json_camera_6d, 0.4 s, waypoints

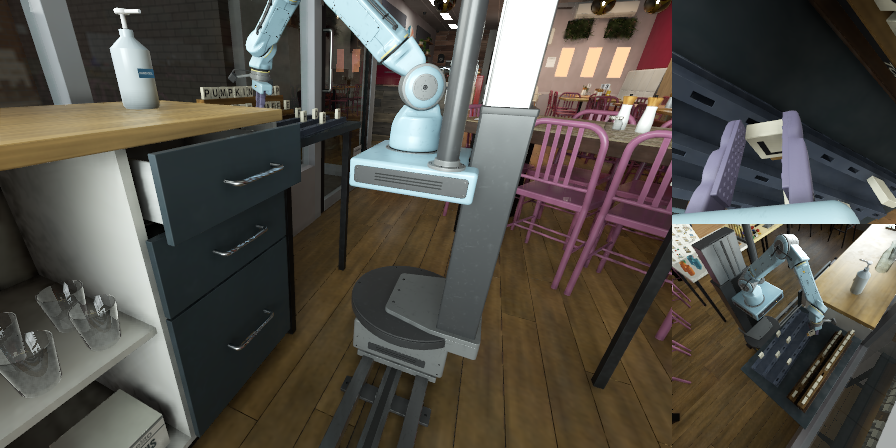R -281 -430 1150, -17 85 49, -48 -51 72, 31. Base. Camera 982, 3 -91 -42
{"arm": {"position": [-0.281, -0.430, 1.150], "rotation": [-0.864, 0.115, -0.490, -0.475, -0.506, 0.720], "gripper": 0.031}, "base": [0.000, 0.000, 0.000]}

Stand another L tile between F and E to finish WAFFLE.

{"arm": {"position": [-0.266, -0.490, 1.235], "rotation": [-0.833, -0.303, -0.463, -0.198, -0.619, 0.760], "gripper": 0.021}, "base": [0.000, 0.000, 0.000]}
